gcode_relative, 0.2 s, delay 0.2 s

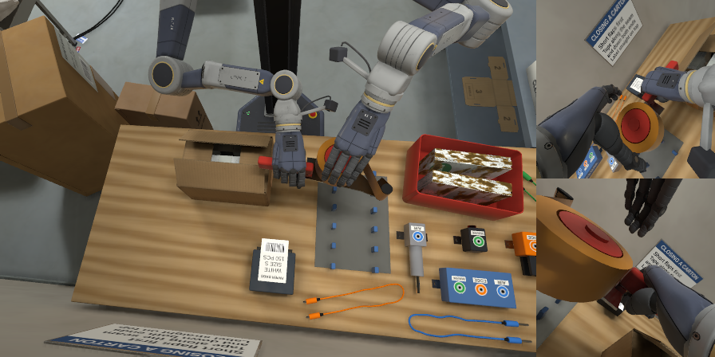R 583 81 210, 46 4 -89, 89 8 46, 0, tips 22 60 109, 21 41 79, 5 33 76, -8 28 73, -18 28 75. L 541 177 321, 0 0 -100, -89 46 0, 96, tips 15 25 116, 21 -120 115, 4 -117 119, -13 -117 115, -27 -113 96. Base. Camera 813 63 926, -32 -7 -94, -6 100 -5

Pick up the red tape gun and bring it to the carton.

T1 G91 G1 X-0.1 Y-32.2 Z19.5 A-2.8 B-6.6 C3.0 S0.0
T2 G91 G1 X0.0 Y-0.1 Z0.4
